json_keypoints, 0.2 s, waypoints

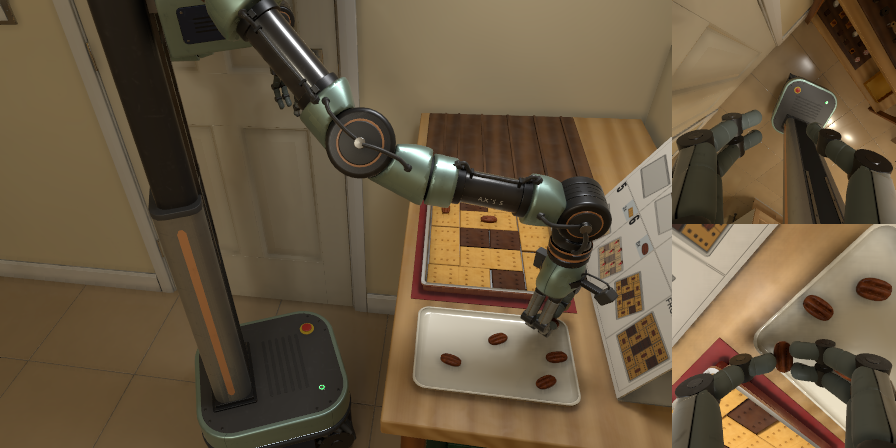R 491 -566 31, 0 0 -100, -89 -45 0, 12, tips 0 -16 130, 12 13 131, -12 13 131. L 200 244 97, 0 0 -100, 34 -94 0, 45, tips 0 32 145, 12 -30 146, -12 -30 146. Base. Camera 50 -1064 728, 15 77 -62, 97 -23 -6
{"right": {"points": [490.2, -565.7, 151.0, 505.1, -558.5, 31.0, 476.4, -572.9, 30.9], "thumb": [0.0, -15.9, 129.9], "index": [11.5, 13.2, 130.7], "middle": [-11.5, 13.5, 130.6]}, "left": {"points": [199.4, 243.2, 216.9, 210.9, 212.9, 96.8, 188.4, 274.4, 96.9], "thumb": [0.0, 32.1, 145.4], "index": [11.5, -30.4, 146.3], "middle": [-11.5, -30.4, 146.4]}, "base": [0.0, 0.0, 0.000]}

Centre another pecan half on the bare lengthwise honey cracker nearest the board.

{"right": {"points": [503.0, -538.8, 164.6, 510.7, -531.6, 44.6, 496.3, -545.5, 44.5], "thumb": [0.0, -13.3, 128.7], "index": [11.5, 11.0, 129.9], "middle": [-11.5, 11.3, 129.8]}, "left": {"points": [199.0, 243.6, 216.8, 210.6, 213.4, 96.8, 188.3, 274.5, 96.9], "index": [11.5, -30.7, 146.3], "middle": [-11.5, -30.7, 146.4]}}
